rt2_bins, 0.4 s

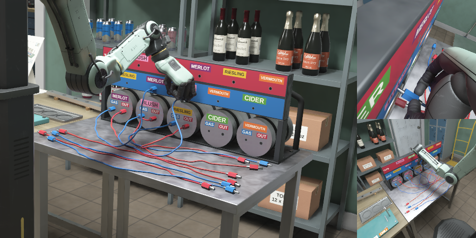R 657 -50 157, 30 13 -95, 0 -99 -14, 2, tips 24 39 129, 25 67 131, 8 54 76, -14 52 68. Base. Camera -860 -985 558, 82 51 -25, 54 -84 7

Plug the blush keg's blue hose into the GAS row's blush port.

0 129 128 132 127 118 126 255 128 128 128 128 128 128 128 128 128 128 128 128 128 128 128
